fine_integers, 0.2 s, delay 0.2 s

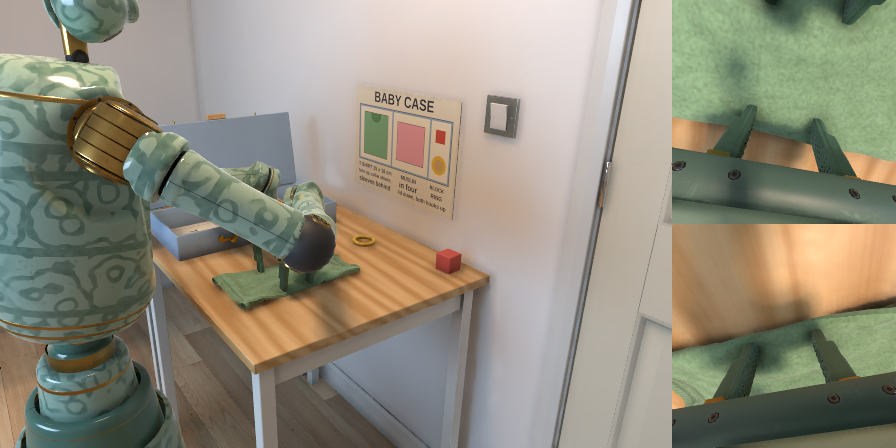R 453 -95 21, 0 20 -98, -100 1 0, 59. L 456 19 20, -1 -19 -98, -100 3 0, 59. Base. Camera -121 -1056 592, 54 76 -36, 81 -58 0
45301,-9511,2101,-21069,21258,2102,5858,45561,1931,2039,20925,-21493,1944,5873,0,0,0

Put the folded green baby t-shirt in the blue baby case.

45321,-9435,1908,-21069,21258,2102,5859,45632,1911,1760,20926,-21493,1944,5873,-11,-5,-3
